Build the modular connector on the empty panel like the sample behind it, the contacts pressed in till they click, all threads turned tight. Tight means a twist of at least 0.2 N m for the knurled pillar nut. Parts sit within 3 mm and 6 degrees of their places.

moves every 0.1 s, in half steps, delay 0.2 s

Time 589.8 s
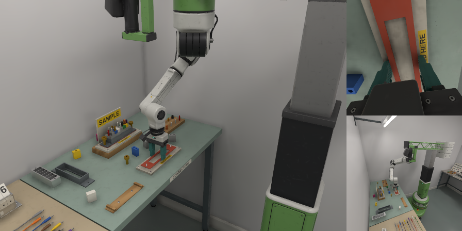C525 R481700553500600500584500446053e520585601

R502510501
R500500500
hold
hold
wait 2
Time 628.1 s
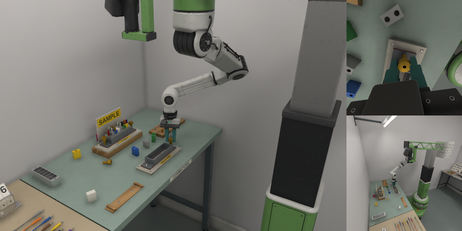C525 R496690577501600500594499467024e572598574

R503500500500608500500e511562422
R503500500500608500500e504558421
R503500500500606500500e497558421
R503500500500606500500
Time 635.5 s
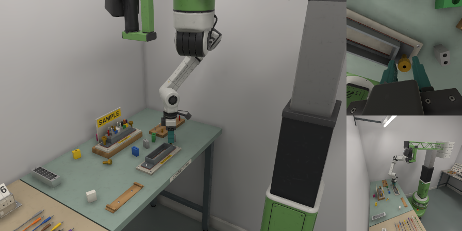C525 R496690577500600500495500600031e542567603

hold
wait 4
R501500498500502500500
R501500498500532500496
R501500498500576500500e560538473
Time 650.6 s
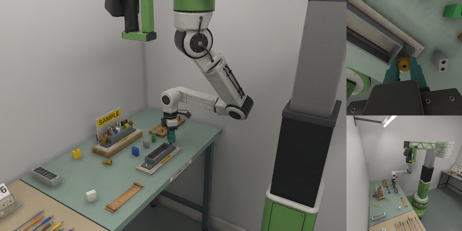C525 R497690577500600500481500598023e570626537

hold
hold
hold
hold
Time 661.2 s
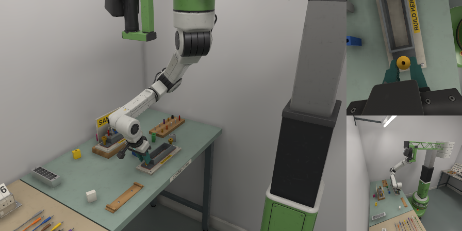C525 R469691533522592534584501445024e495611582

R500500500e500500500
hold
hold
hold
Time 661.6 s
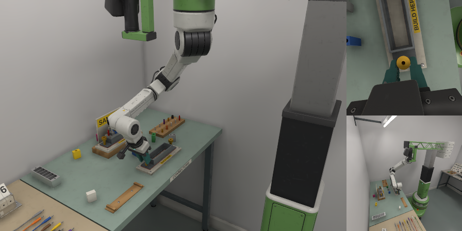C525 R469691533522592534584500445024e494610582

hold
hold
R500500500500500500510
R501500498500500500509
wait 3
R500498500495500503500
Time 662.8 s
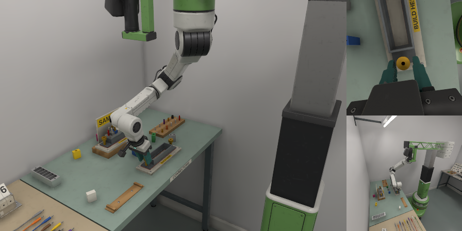C525 R469691533516595526584501445033e499608586

R502496501471498518500
R503496502473498517500e570474525
R502496504479500514500
R502496501485500509500
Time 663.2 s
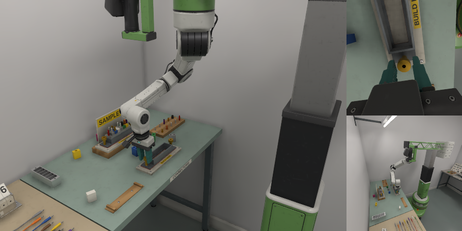C525 R469690534504600506584500446033e513601593

hold
hold
hold
hold
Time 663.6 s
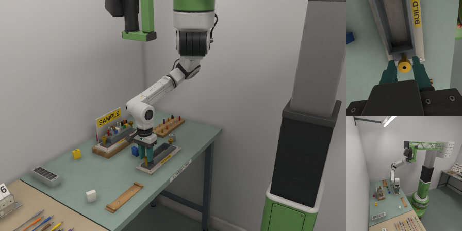C525 R469690534500600500584500446033e518599594

hold
R500500500500474500500
R500500500500432500500e442462518
R500500500500406500500
R500500500500398500500
R500500500500398500500e408440506
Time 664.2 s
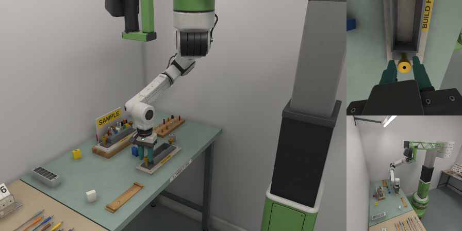C525 R469690534500600500599500485033e507592597

R500498500500398500500
R500498500500398500500
R500500500500398500500e438466488
R500500500500398500500e480488497
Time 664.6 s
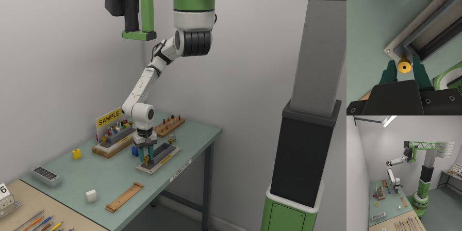C525 R469690534500600500581500559033e486579597

R502498501500398500500e493494499
R500498500501398498500e500500500
R500500500501398498500e500502500
R500500500500398500500e494498498
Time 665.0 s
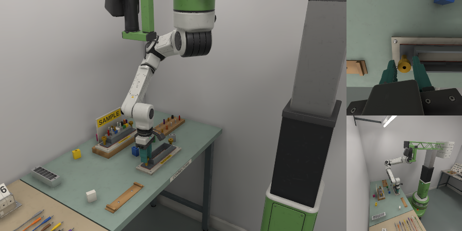C525 R469690534500600500517500598033e483578596

R500500500500398500500e471484492
R500498500500424500500
R501498498500464500500
hold
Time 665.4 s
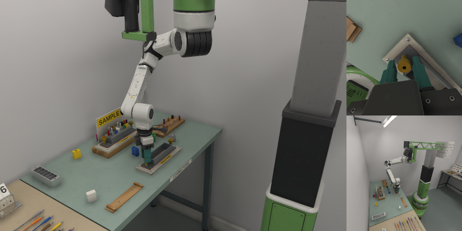C525 R469690534500600500450500587033e478575594

hold
R498500499500502500489
hold
hold
hold
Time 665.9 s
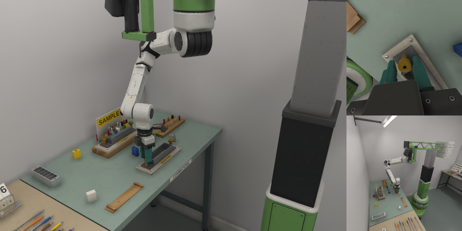C525 R469690534500600500447500585033e477574594

hold
R500500500500528500496e532518511
R500500500500570500500
R500500500500598500500e598556522
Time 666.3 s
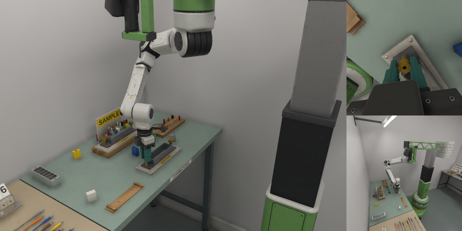C525 R469690534500600500449500586024e479576595

R500500500500606500500
R501500498499608502500e604562504
R501500498499608502500
R501500498499606502500e598564483
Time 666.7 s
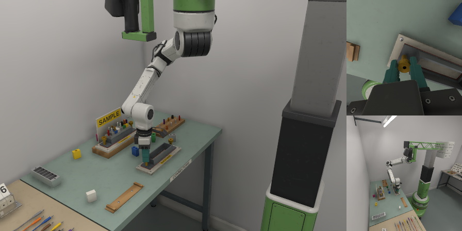C525 R469690534500600501519499598024e500588598

R501500498498606499500e597564475
R501500498497606500500
R501500498499606502500e586562456
R501500498500606500500
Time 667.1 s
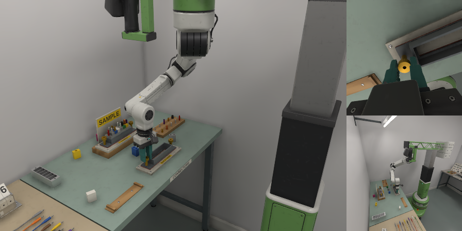C525 R469690534501600500584499554024e520601593

R501500498500608500500e576562440
R501500498500608500500e572560432
R501500498499606502500e565554429
R501500498499606502500e556550427
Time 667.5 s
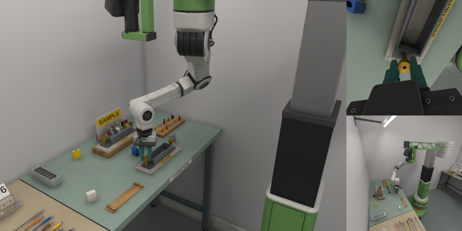C525 R469690534500600501597500477024e536615580

R501500498500606500500e547548422
R500500500500606500500e531532443
R500500500500606500500e514514473
R498500499500606500500e502502497
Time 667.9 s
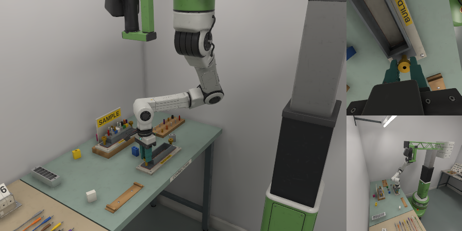C525 R469690534500600500551500414024e546624565

R500500500500608500500e500498503
R500498500500608500500e502500501
R500498500500608500500e502502497
R500498500500606500500e505504494
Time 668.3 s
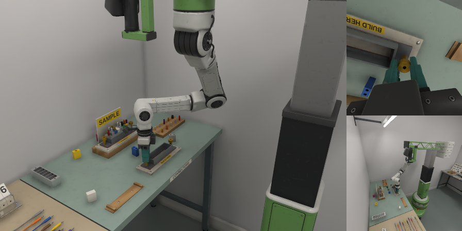C525 R469690534500600500473500404024e547625565

R500498500500606500500e500498503
R500498500500608500500e498498506
R500498500500608500500e500500500
R500498500500608500500e502502494
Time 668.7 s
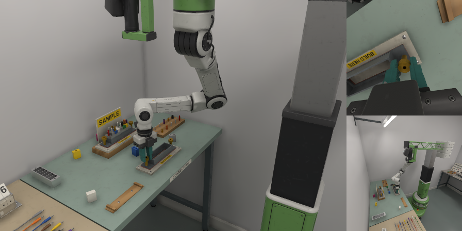C525 R469690534500600500412500452024e547625565

R500498500500608500500e500498500
R500498500500606500500e499500502
R500498500500606500500
R500498500500608500500
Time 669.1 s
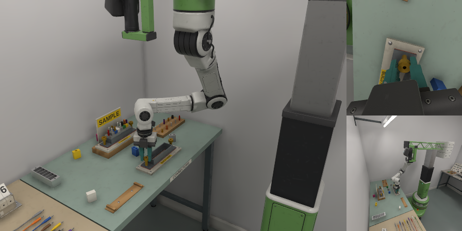C525 R469690534500600500405500530024e547625564

R500498500500608500500
R500498500500580500500
R500498500500536500500
hold
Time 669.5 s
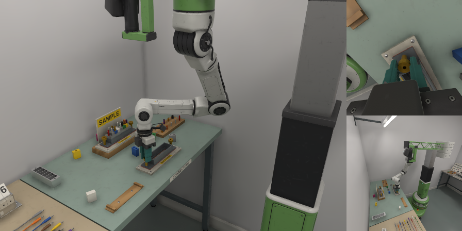C525 R469690534500600500454500589024e551631551

hold
R500498500500498500510
R500498500500500500508
hold
hold
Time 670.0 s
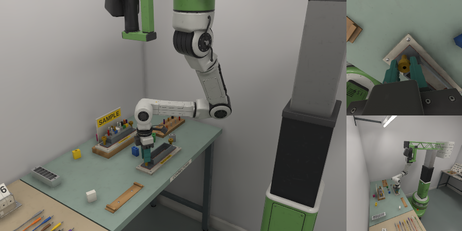C525 R469690534500600500461500592024e551631551

hold
hold
R500500500500488500500
R501500498500450500500e492486532
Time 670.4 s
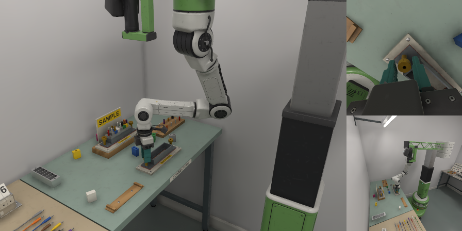C525 R469690534500600500461500592032e551631551

R501500498500412500500
R502500501500396500500e474464577
R499500502500394500500
R500500500500394500500e462456577
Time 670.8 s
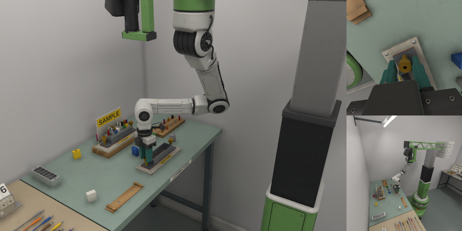C525 R469690534500600500419500558032e548626562

R500498500500392500500
R500498500499392502500
R500500500499394502500e442448569
R501500498500394500500
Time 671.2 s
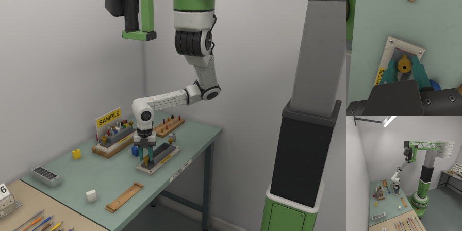C525 R469690534500600500402500481032e537615580

R501498498500394500500
R500498500500394500500e424438550
R499500502500394500500
R500500500500392500500
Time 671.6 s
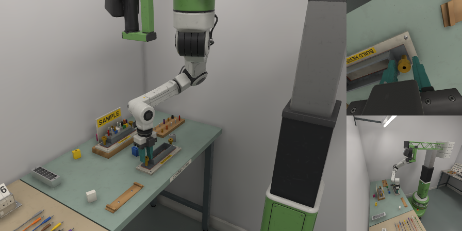C525 R469690534500600500445500416032e522603592

R500500500500392500500
R503498500498394499500
R502498501498394499500
R500500500500394500500
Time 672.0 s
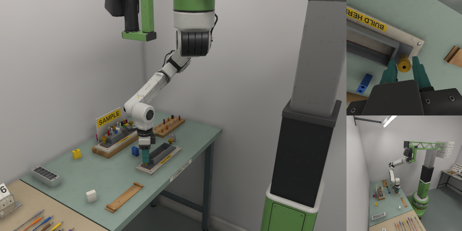C525 R469690534500600500523500403032e501589598

R498500499500394500500e416452489
R500498500500394500500e448468492
R502498501500392500500e485492496
R501500498500392500500e497498500
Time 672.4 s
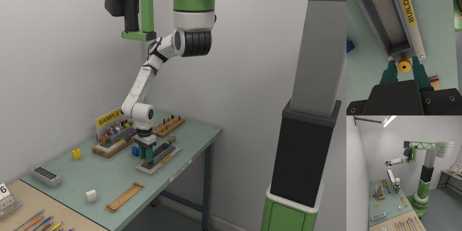C525 R469690534500600500586500449032e484578596

R500500500500394500500e498500499
R500500500500394500500e502500501
R500500500500392500500e500500500
R500498500500392500500e490494497
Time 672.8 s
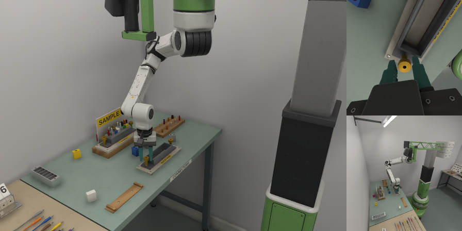C525 R469690534500600500596500527032e484578596

R500498500501392498500e494498498
R500500500501392498500e498502499
R500500500500392500500e498500499
R500500500500392500500e500500500
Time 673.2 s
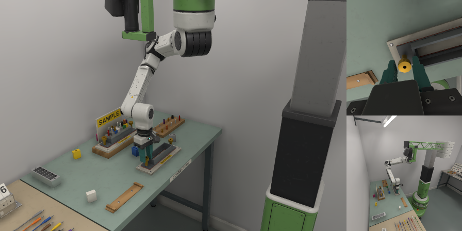C525 R469690534500600500547500588032e483578596

R500498500500394500500e497496500
R500498500500394500500e477486494
R500500500500402500500e450474483
R501500498500440500500
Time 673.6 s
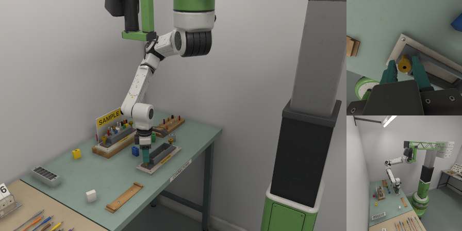C525 R469690534500600500469500595032e481576596

hold
hold
hold
R500500500500500500490
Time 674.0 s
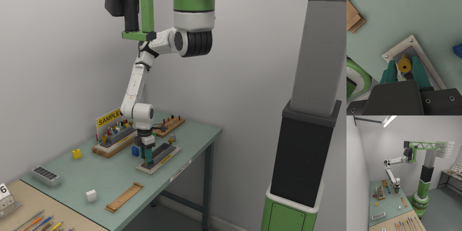C525 R469690534500600500445500584032e475573594

hold
hold
hold
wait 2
R500498500500510500500
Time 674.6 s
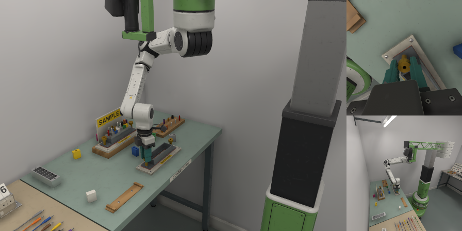C525 R469690534500600500445500583024e475573594

R500498500500550500497
R500500500500588500500e585548525
R500500500500604500500
R500500500500608500500e604562511
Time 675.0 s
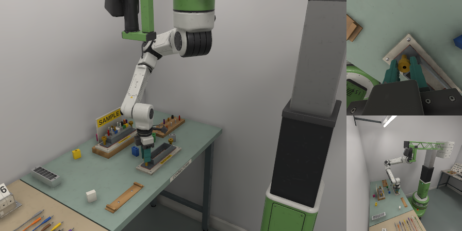C525 R469690534500600500477500597024e485579597

R500500500500608500500
R500500500499606502500e599562492
R500500500499606502500e599564482
R500500500500606500500
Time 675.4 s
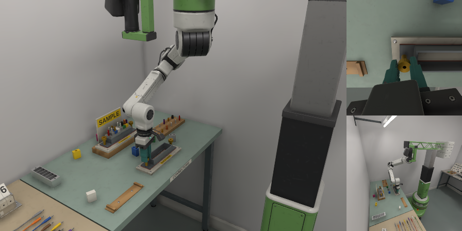C525 R469690534500600501554499584024e506592597

R500500500500606500500e587562465
R500498500499600502500
R500498500499574502500e559542465
R500498500500548500500
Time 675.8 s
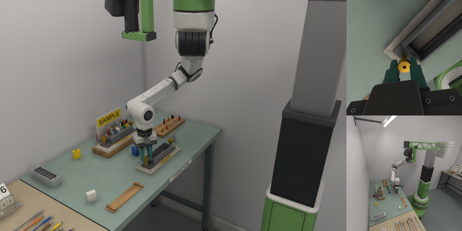C525 R469690534500600501598500521024e525605590

R500498500500538500500
R500498500499534502500
R500498500499534502500e527520478
R500498500500542500500
